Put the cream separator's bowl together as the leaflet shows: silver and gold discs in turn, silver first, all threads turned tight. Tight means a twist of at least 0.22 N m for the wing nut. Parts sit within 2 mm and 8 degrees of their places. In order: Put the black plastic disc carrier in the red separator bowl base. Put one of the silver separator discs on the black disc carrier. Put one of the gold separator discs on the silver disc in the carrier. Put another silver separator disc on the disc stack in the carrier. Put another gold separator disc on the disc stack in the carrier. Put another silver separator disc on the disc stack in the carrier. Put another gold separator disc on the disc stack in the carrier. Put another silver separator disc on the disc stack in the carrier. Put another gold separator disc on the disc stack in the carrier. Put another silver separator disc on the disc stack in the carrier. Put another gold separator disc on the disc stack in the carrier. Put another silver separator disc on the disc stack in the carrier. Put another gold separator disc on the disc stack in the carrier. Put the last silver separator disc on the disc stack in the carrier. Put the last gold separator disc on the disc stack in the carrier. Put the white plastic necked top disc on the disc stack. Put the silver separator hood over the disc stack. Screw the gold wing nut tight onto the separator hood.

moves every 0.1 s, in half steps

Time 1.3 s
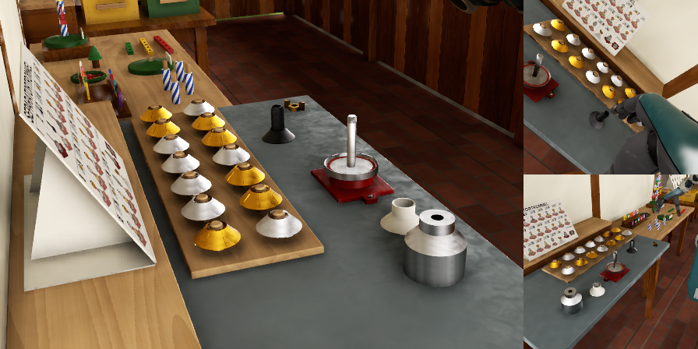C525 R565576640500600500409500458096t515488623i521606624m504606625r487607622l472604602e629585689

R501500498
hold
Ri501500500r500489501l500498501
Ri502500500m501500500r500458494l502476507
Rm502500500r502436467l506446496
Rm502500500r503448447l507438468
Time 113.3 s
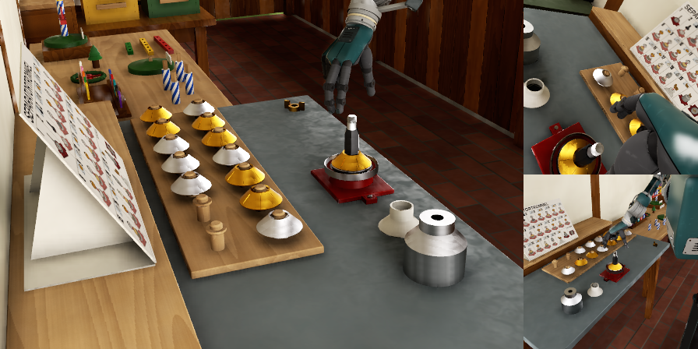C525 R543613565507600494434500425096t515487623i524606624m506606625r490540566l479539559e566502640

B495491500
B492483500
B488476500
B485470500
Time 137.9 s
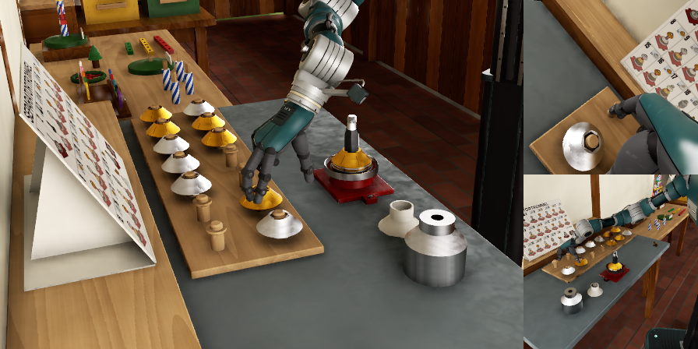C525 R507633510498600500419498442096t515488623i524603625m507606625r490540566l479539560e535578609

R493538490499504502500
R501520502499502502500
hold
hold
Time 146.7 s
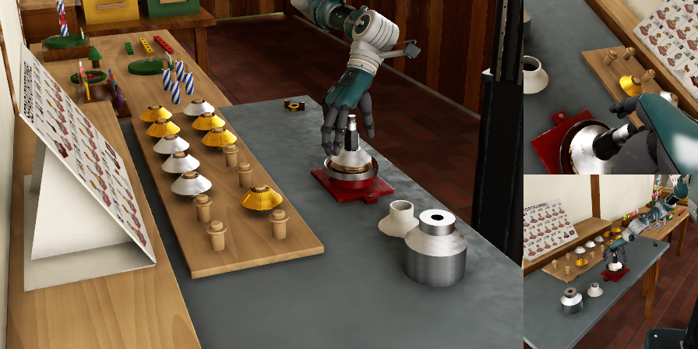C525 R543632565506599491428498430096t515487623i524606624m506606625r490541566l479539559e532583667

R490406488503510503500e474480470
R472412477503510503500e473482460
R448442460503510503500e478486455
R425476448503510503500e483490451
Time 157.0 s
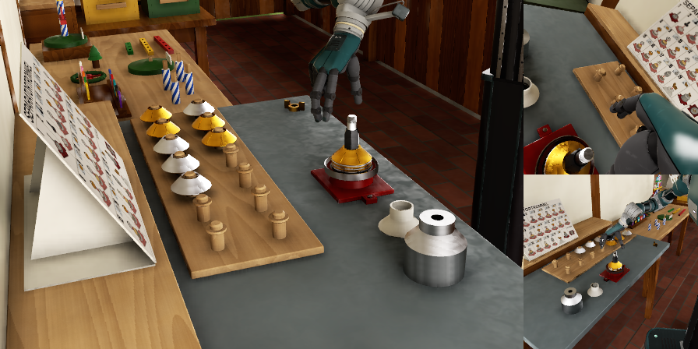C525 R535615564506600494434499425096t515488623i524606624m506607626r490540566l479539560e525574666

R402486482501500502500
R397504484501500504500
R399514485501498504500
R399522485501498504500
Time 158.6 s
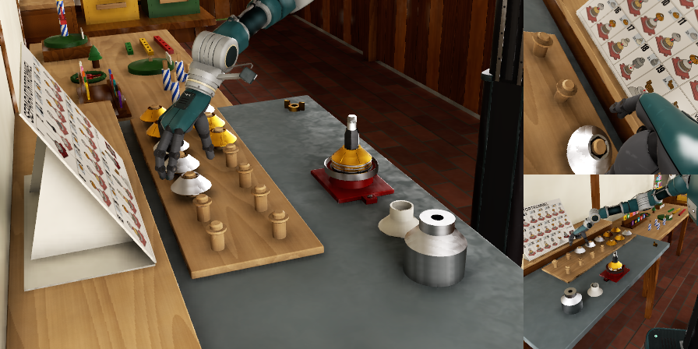C525 R463638551499600497437497422096t515488623i524606624m506607626r490540566l479539560e519571642

hold
hold
R504530499501500502500t500505501i500495501m500495499
R504558499
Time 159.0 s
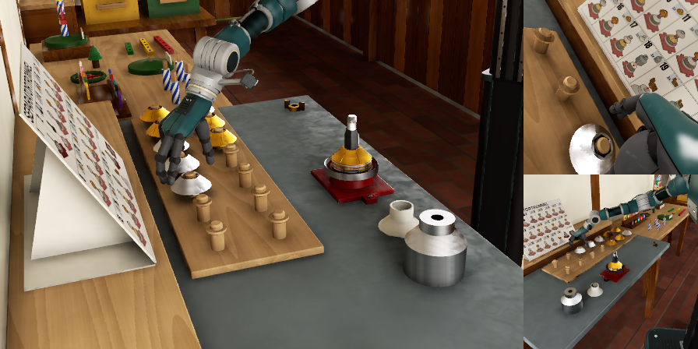C525 R463643551498600498437497422096t515490624i524603625m506604625r490540566l479539560e520572641

R504558501501500502500t500506501i500495501m500496500
R504540501
R504522501t500504501i500498501m500498501r500500499l500501499
Rt500501500i500498500r500500501l500501500
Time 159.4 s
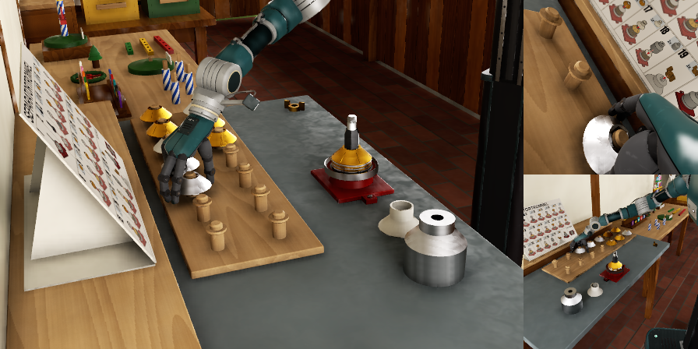C525 R463651551498600497437497422090t515495625i524600626m506601626r490541565l479539559e523575637

Rt500502501i500499500m500499500r499500500l500500499
R502496501r500500499
Rt500501500i500499500m500499500r499500500l501500500
Rt500507500i500494500m500493500r500500501
Ri500493500m500494500r500500501l500500501
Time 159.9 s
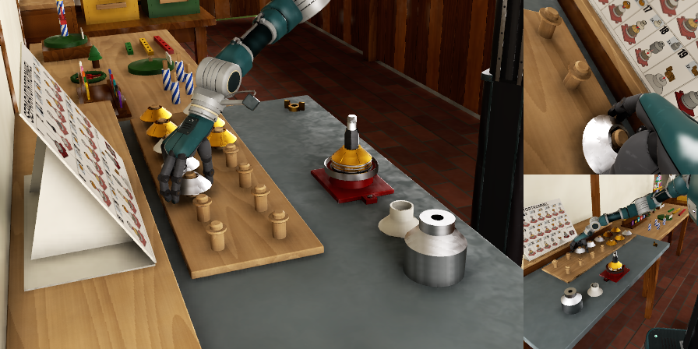C525 R463650551498600497437497422084t515498625i524597626m506599626r490540566l479539559e523575637

Rt500499500i500501500m500499500r500500499l500500499
Rt500498500i500501500m500499500r500499500l500499500
Rt500501499i500497499m500496499
Rt500502499i500497499m500496499r500500501l500500501
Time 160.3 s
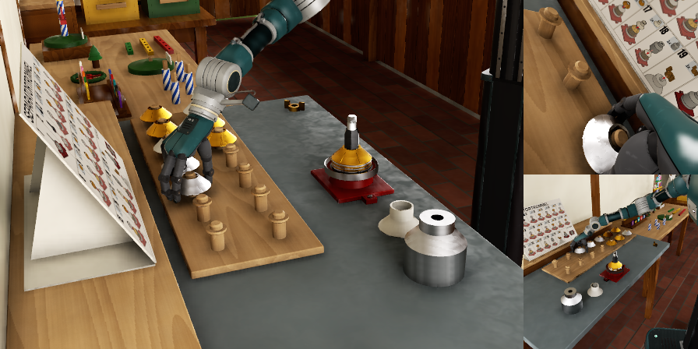C525 R463650551498600497437497422079t515500625i524594626m506594625r490540566l479538559e523575637

Ri500497500m500495500
Ri500498500m500499500
Rt500502500i500497500m500498500r500500499l501500499
Rt500503500m500499500r500500499l501500500
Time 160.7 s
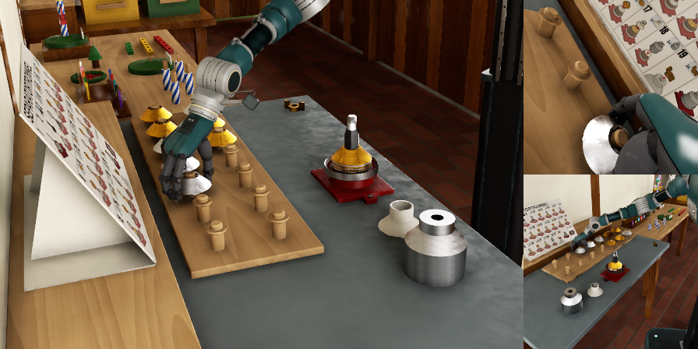C525 R463650551498600497437497422074t515501624i524590625m506590625r490540566l478539560e523575637

Rl500500499
Rr500500499
Rt500503500i500498500m500498500l500501498
Rr500501498
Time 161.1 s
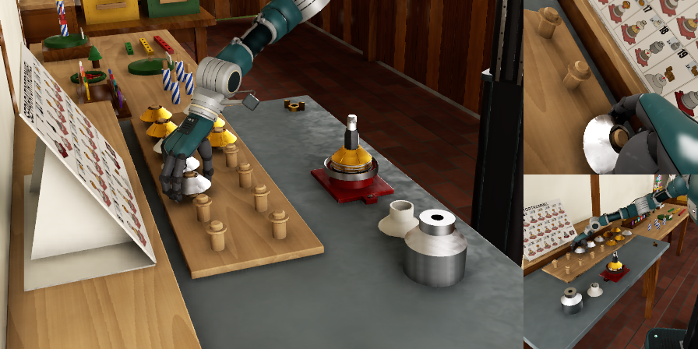C525 R463650551498600497437497422072t515503624i524590625m506589625r490540565l478539558e523575637

hold
hold
hold
R504494501
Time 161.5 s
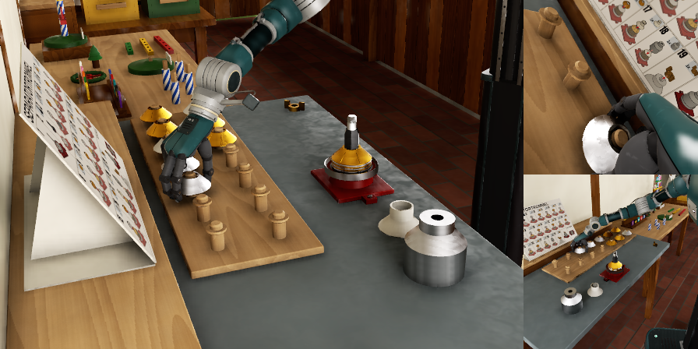C525 R463650551498600497437497422071t515503624i524590625m506589625r490541564l479540557e523575637

R504482499t500501500r500500501
R504466499500502500500l500499501
R506438500i500499500
R515416502500502500500
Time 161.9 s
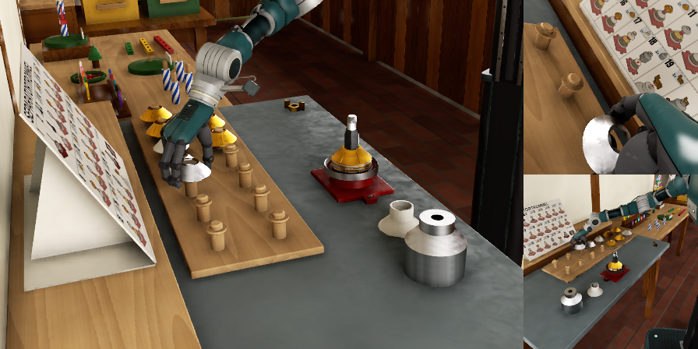C525 R464641551498600497436496423072t515503624i524590625m506588625r490541564l478539558e521573640

R542414506498502499500e482474551
R571428512499502498500e489480560
R591448516499504498500e497490557
R601460515
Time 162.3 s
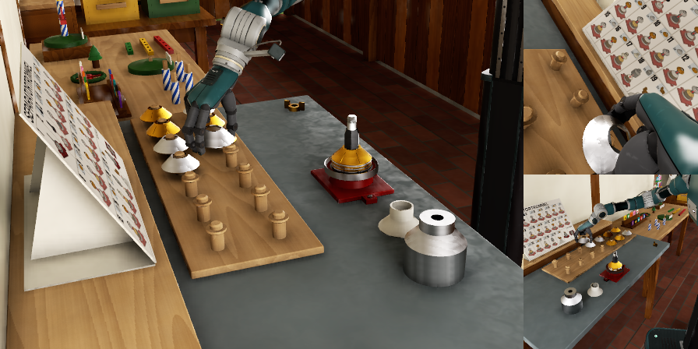C525 R479627554498600496434496425072t515503624i524590625m506588625r490541564l478539558e519569653

R607470515499502498500
R608470517
R608470517501502496500
R605470516
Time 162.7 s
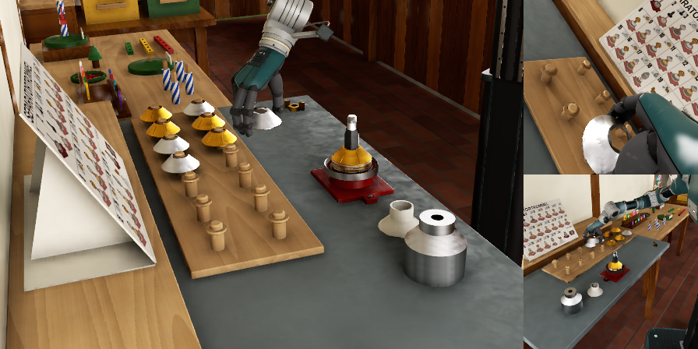C525 R501620558499600496433496426072t515503624i524590625m506588625r490541564l478539558e520569662

R605472516499502498500
R608474517499502498500
R610478517499502498500
R610484517499502498500e510514499
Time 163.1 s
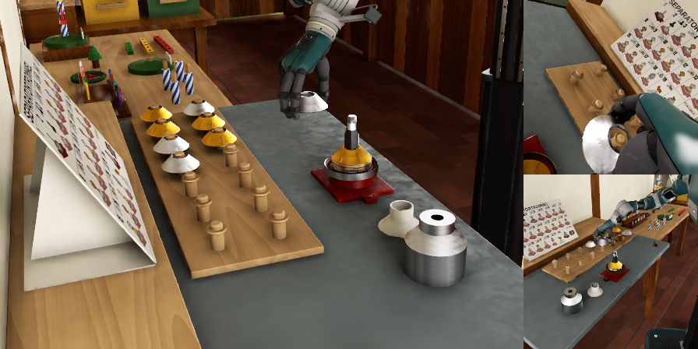C525 R524614562500600495431496427072t515503624i524590625m506588625r490541564l478539558e523572665

R605490516501502498500
R596494514501502498500
R572498511
R546498507
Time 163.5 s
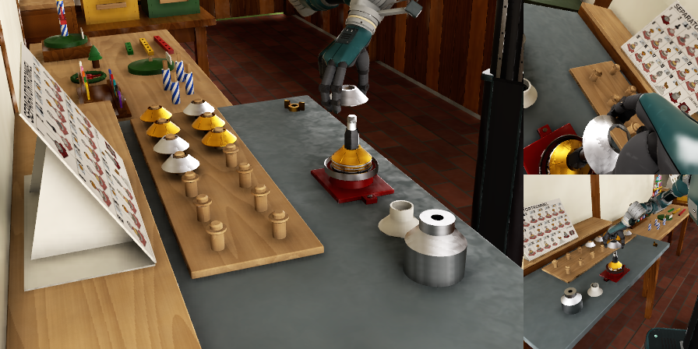C525 R541613566501600495430497428072t515503624i524590625m506588625r490541564l478539558e526577663

R522498504500500500500
R509500501
hold
hold
R502514499
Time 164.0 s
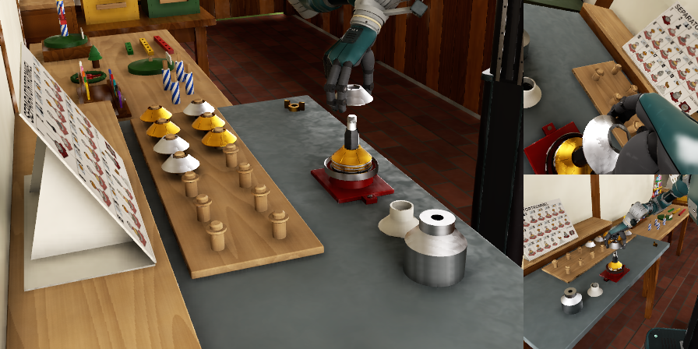C525 R543613566501600495430497428072t515503624i524590625m506588625r490541564l478539558e526578663

R502530499499498498500
R502548499499496498500
R500562500501496498500
R502566499
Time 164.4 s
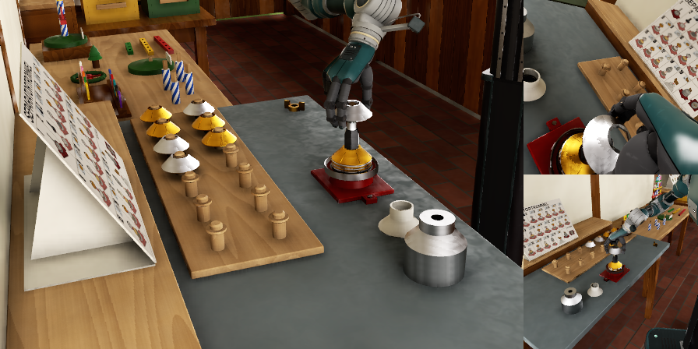C525 R543623566503600495432498427072t515503624i524590625m506588625r490541564l478539558e529580665

R504560499500498500500e509510508
R504544499e506504505
R502528499
R502522501
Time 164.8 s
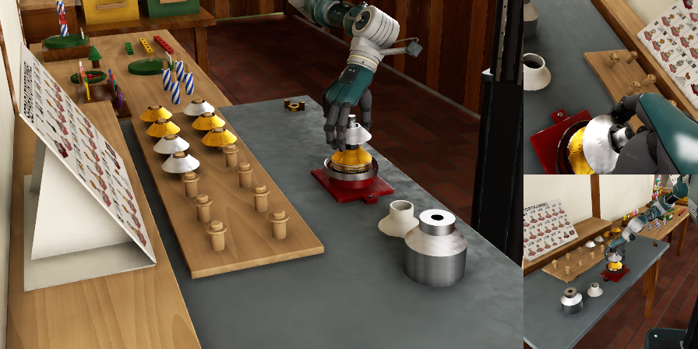C525 R543633565503600495432499426072t515503624i524590625m506588625r490541564l478539558e530582666

R502520501
R502522499
R504524499
R504516501
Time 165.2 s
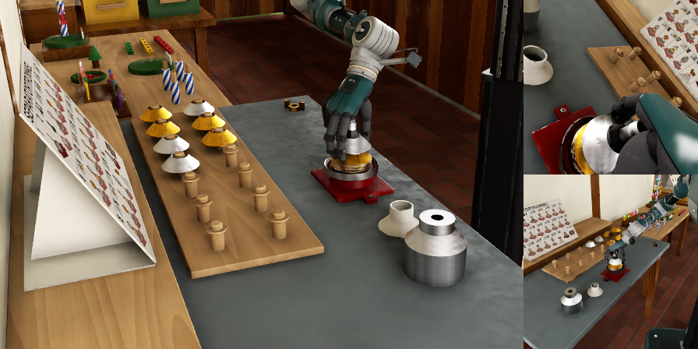C525 R543638565503600495432499426071t515503624i524590625m506588625r490541564l478539558e532583666

R502504501
hold
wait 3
Rt500501500
Rt500501500i500499500
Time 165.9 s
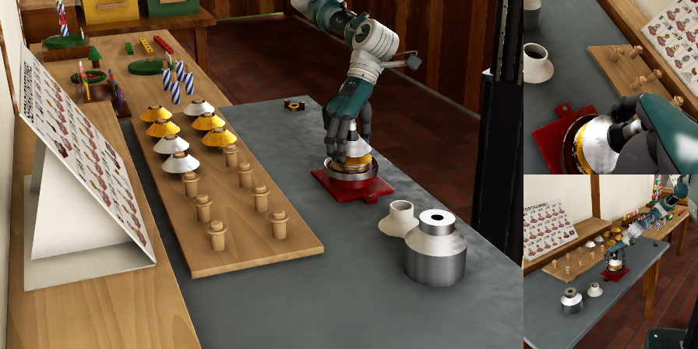C525 R543639566503600495432498426071t515503624i524590625m506588625r490541564l478539558e532584666

Rt500499500i500501500m500501500
Rt500498500i500502500m500502500
Rt500497500i500503500m500503500
Rt500496500i500503500m500504500
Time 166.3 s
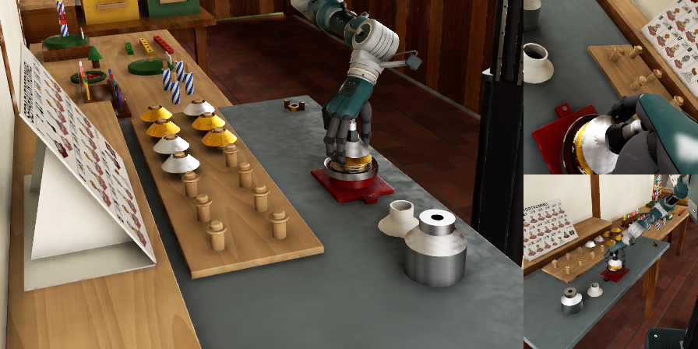C525 R543639565503600495432498426076t515500624i524593625m506590625r490541564l478539558e532584666

Rt500492500i500508500m500509500r500500501
Rt500489499i500511500m500513500l500500501
Rt500490499i499509500m500513500
Ri499505499
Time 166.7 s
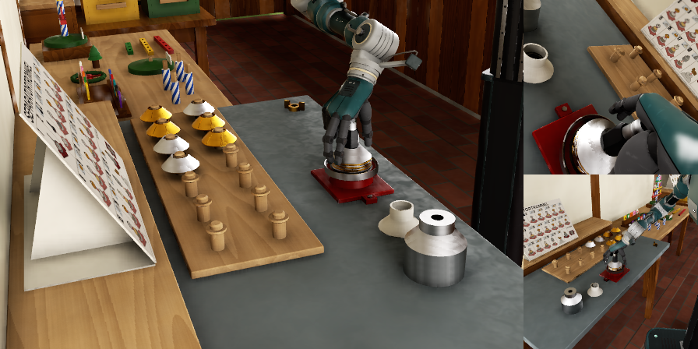C525 R543639566503600495432498426096t515489623i524604625m506604625r490541565l478539559e532584666

Ri500502499
Rl501500500
Rr500499501
hold
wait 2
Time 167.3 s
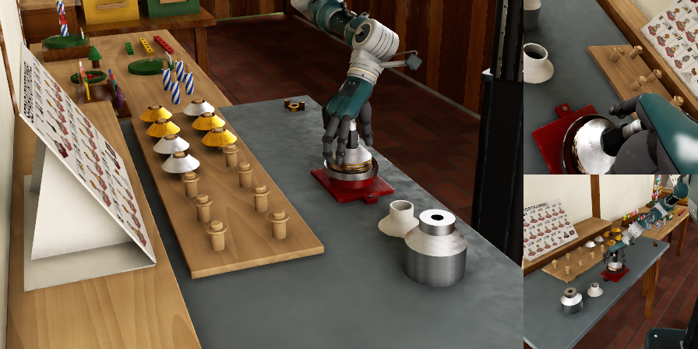C525 R543639566503600495432498426096t515487623i524602626m506606625r490540566l479539559e532584666

R502490499
R502476499
R502452499
R504426499501500502500
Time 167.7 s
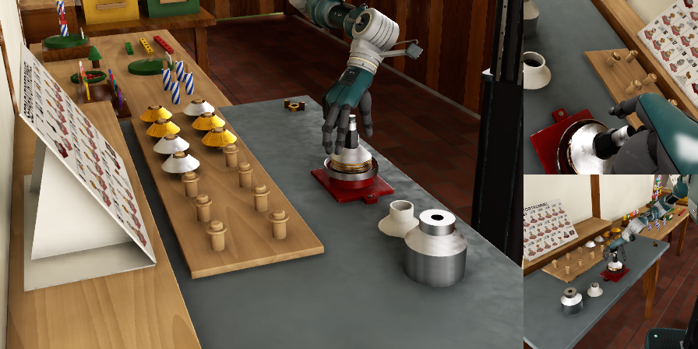C525 R543631566503600495432498426096t515488623i524602626m506606625r490540566l479539559e531582666

R495410506e470468499
R477406515e464452511
R454426533501498502500
R431462548
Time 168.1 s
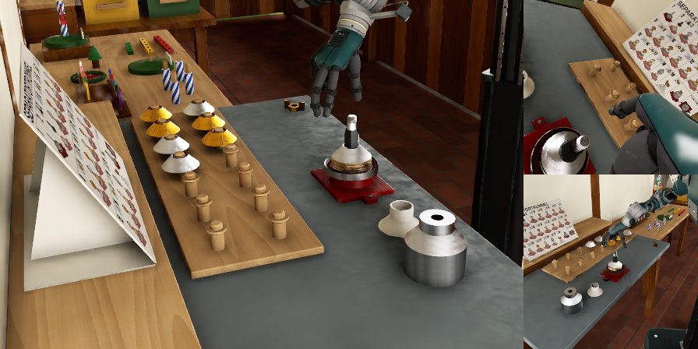C525 R535614570501600495433497426096t515487623i524602626m506606625r490540566l479539559e525573669

R418490559501500502500
R412506560
R414516560501500502500
R414522560
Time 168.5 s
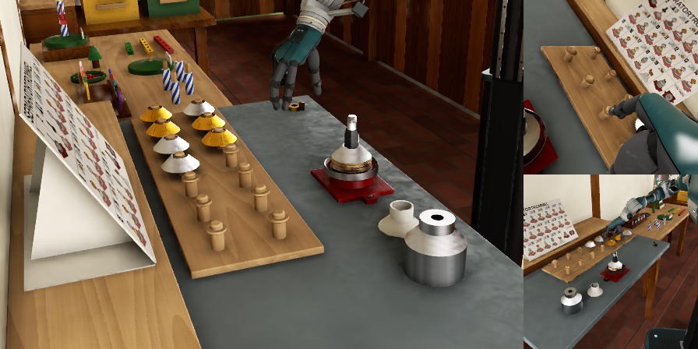C525 R516617583500600496433497426096t515488623i524602626m506606625r490540566l479539559e523558685

R416526559501498502500
R414526560
R416526559501500502500
R416526559501500504500
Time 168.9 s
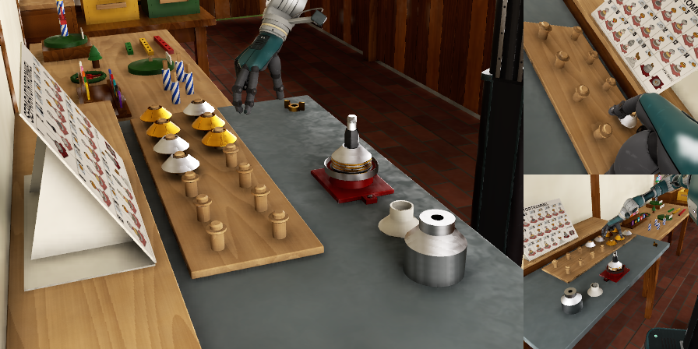C525 R496623596500600496434497425096t515488623i524602626m506606625r490540566l479539559e525547693

R416528559
R416526559
R423532555501500502500
R431542548
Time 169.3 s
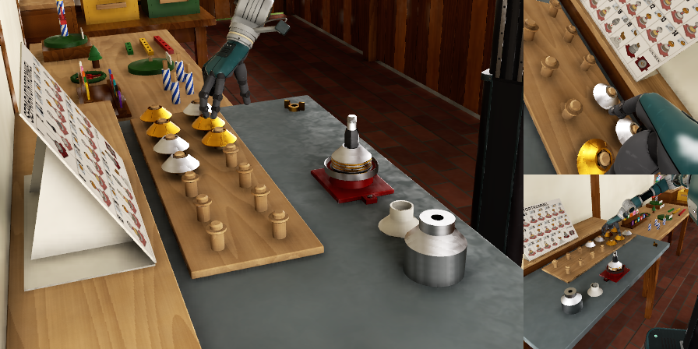C525 R478630608499600497434497425096t515488623i524602626m506606625r490540566l479539559e525543695

R454548533501500502500
R480540517
R497528505502500501500
hold
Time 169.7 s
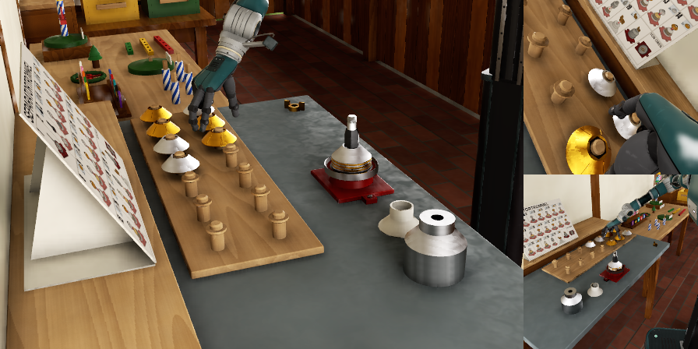C525 R473638611498600498434497425096t515488623i524602626m506606625r490540566l479539559e525547693

hold
hold
hold
R506528498500502500500t500503501i500500499m500497500
R506556498500504500500t500505501i500498500m500495500e499534482
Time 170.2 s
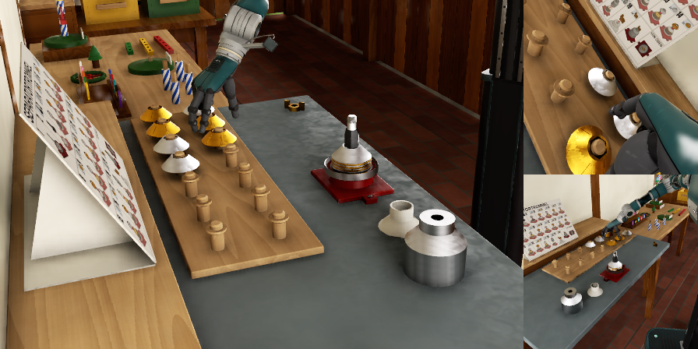C525 R473640611498600498434497425096t515488623i524601626m506606625r490540566l479539559e525549693

R506560500501506502500m500495500
R502542501t500504501i500501499m500495500
R504522501500502500500t500503500i500503498m500496500
Ri500504498
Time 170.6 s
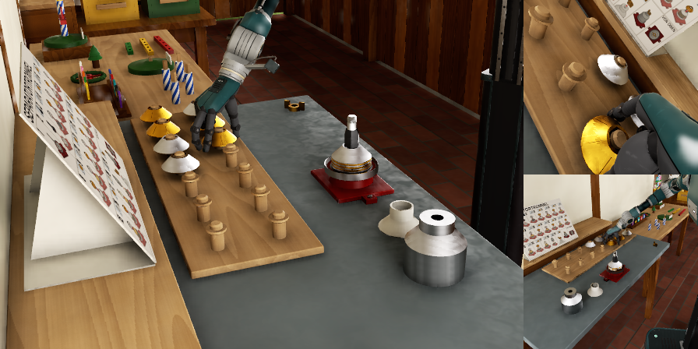C525 R473650611498600498432497427089t515494624i523595627m506599625r490540566l479539559e525556690

Rt500502500i500508498
Rt500502500i501507498m500499500r500501498l500500499
Rt500503500i501503498m500497500r500501500l500500501
Rt500506500i500493499m500495500
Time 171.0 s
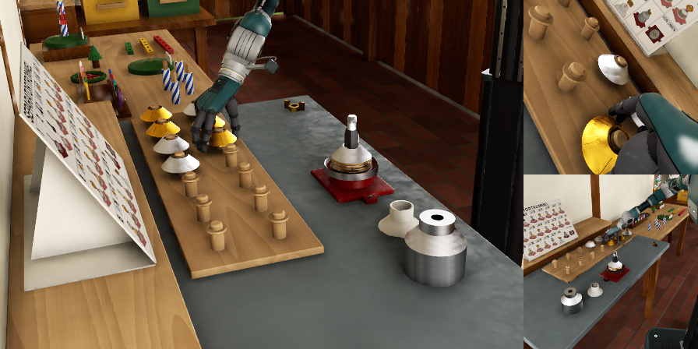C525 R473650611498600498432497427087t515497624i524601626m506597625r490540565l479539559e525556690

Rt500505500i500489500m500495500r500500501l500500501
Rt500505500i500496500m500495500
Rt500504500i500495500m500496500
Ri500499500m500499500r500500499l500500499
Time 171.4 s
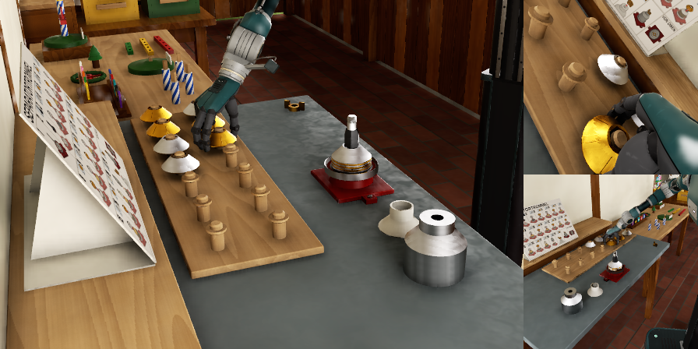C525 R473650611498600498432497427075t515502624i524592626m506592625r490541566l479539560e525556690

Ri500499500r500500498l500500498
Rt500503500m500499500
Ri500499500r500500498
Ri500498500
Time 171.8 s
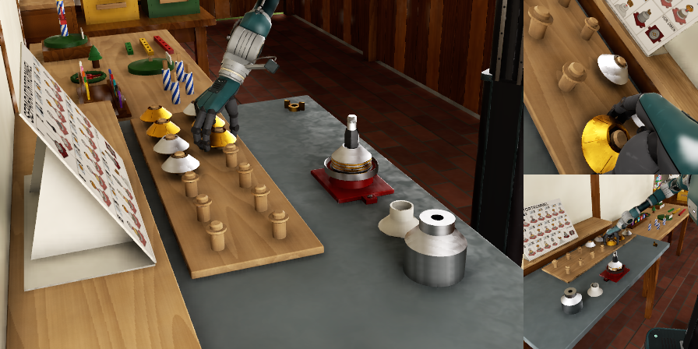C525 R473650611498600498432497427073t515503624i524592625m506591625r490541565l478539558e525556690

Rl501501499
hold
R504494499
R504482499
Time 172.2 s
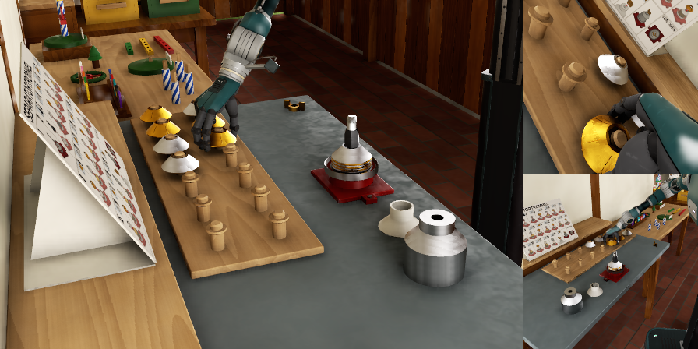C525 R473650611498600498432497427073t515503624i524592625m506591625r490541564l479540557e525555690

R504466499
R508438498498502501500
R515414493
R539414478499500498500
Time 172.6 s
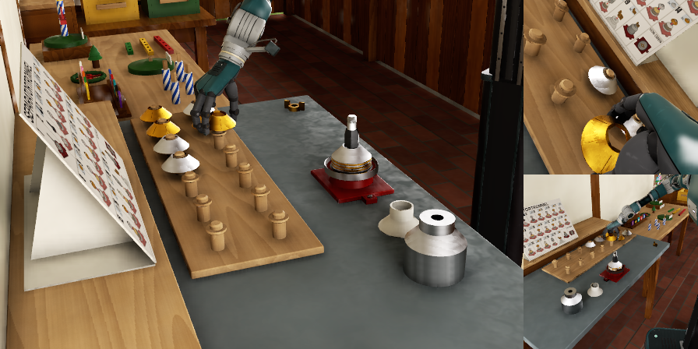C525 R474638610497600497431496428073t515503624i524592625m506591625r490541564l479540557e525548693

R563430460
R580450448499500498500
R587464442
R591470441498500499500
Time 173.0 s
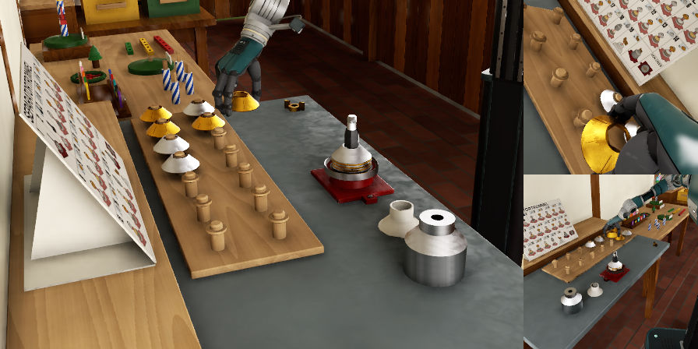C525 R490626600498600497431497428073t515503624i524592625m506591625r490541564l479540557e525545695

R593470440
R593470440499500498500
R590470439
R590470439499500498500e492546461
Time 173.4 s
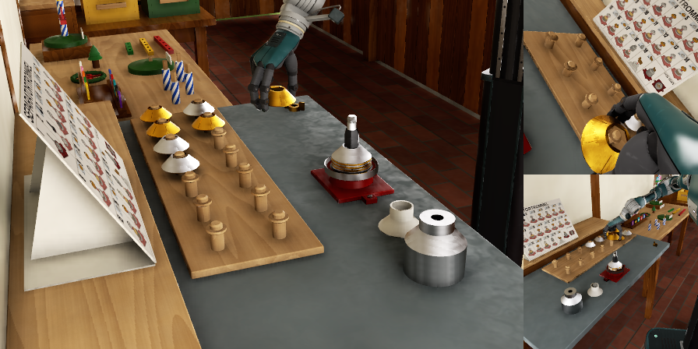C525 R507620589499600496431496428073t515503624i524592625m506591625r490541564l479540557e524554690

R591472441
R593478440499500498500
R594484440
R591488441498500499500
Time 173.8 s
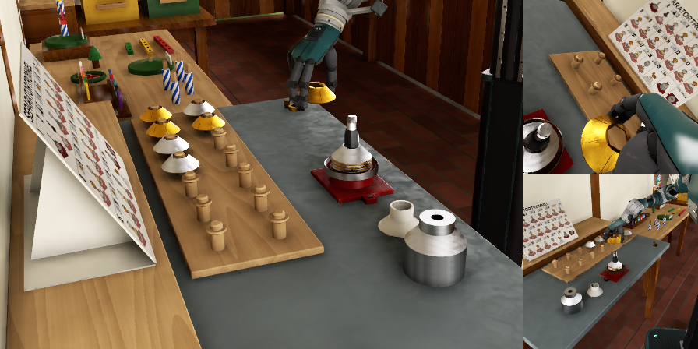C525 R529614575500600495430497428073t515503624i524592625m506591625r490541564l479540557e524568676

R584494445
R563496460499500498500e510540443
R540498475
R520500490
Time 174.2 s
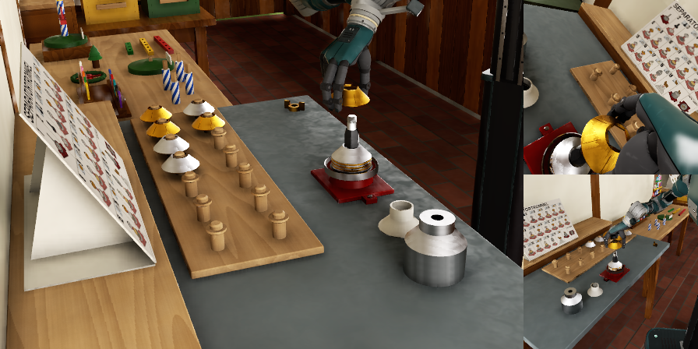C525 R542613566501600494430497429073t515503624i524592625m506591625r490541564l479540557e526578664

hold
hold
hold
R502514499498498499500
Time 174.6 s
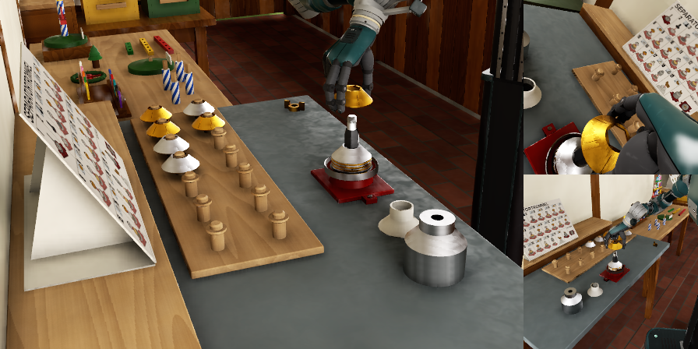C525 R543613566502600494430497428073t515503624i524592625m506590625r490541564l479540557e527578663

R502530501496498495500
R503548503495496491500
R502560501493496490500
R502564501t501502500
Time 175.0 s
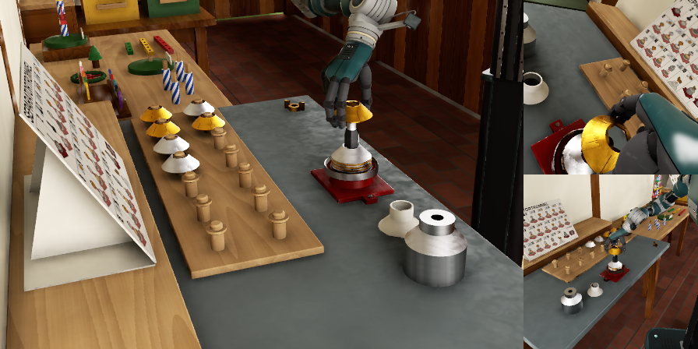C525 R543622566508599491432498427073t515504624i524592625m506590625r490541564l479540557e529579668

R502558501
R504542499
R504528499
R504522501
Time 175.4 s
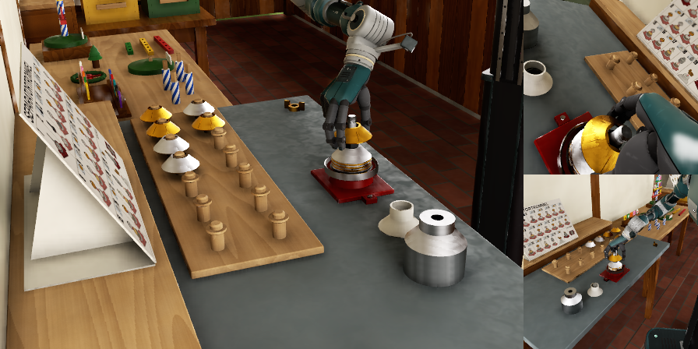C525 R543632566509599490432499427073t515504624i524592625m506590625r490541564l479540557e532582669

R504520501
R502524501e501500502
R502526499
R500514500t500503500i500497500m500498500
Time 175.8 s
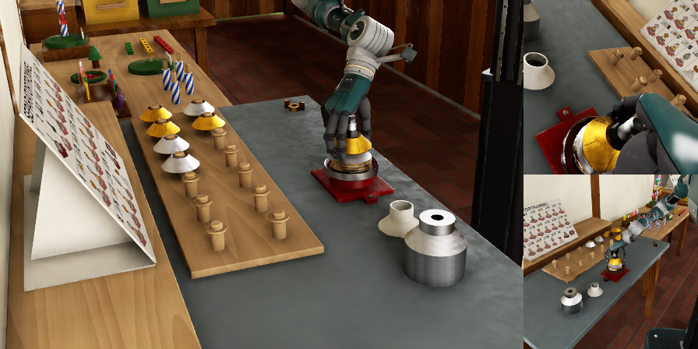C525 R543637566509599490432499427071t515504624i524591625m506590625r490541564l479540557e533583669

R502504501
Ri500498500
hold
Rt500501500i500499500
hold
